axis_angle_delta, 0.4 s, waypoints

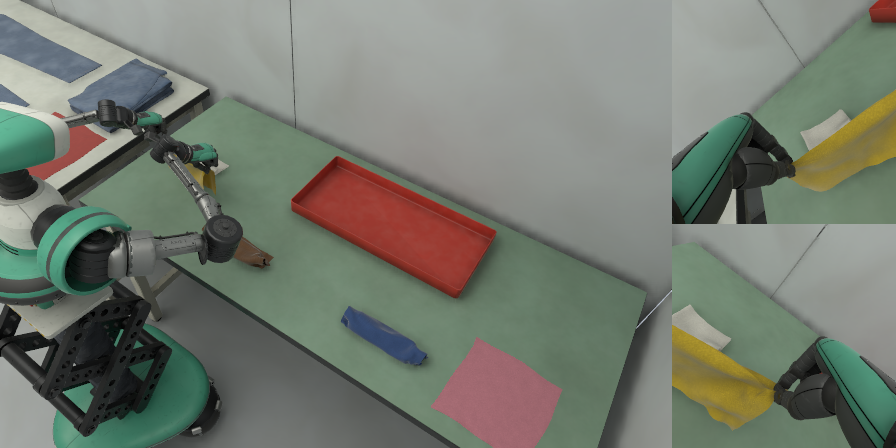R 533 -32 160, 15 -1 -99, 99 -6 15, 0, tips 13 42 124, 17 50 125, 6 45 62, -10 43 56, -22 42 51. L 541 186 160, 15 -2 -99, -99 8 -15, 0, tips 15 -43 125, 16 -56 127, 6 -45 63, -10 -43 56, -22 -42 51. Base. Camera -218 -1026 1274, 55 36 -76, 58 -82 3

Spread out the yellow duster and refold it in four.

right position: -0.2 0.0 -0.2; rotation: 0.18 -0.98 -0.05 0.4; thumb: 0.7 3.7 -2.1; index: 0.8 -3.8 -2.5; middle: 0.0 0.0 0.0; ring: 0.0 0.0 0.0; little: 0.1 -0.1 0.1
left position: -0.2 0.0 -0.2; rotation: -0.59 -0.80 0.03 0.3; thumb: 0.6 -4.3 -2.3; index: 0.9 4.2 -2.5; middle: 0.0 0.0 0.0; ring: 0.0 0.0 0.0; little: 0.1 0.1 0.1
base: 0.0 0.0 0.0
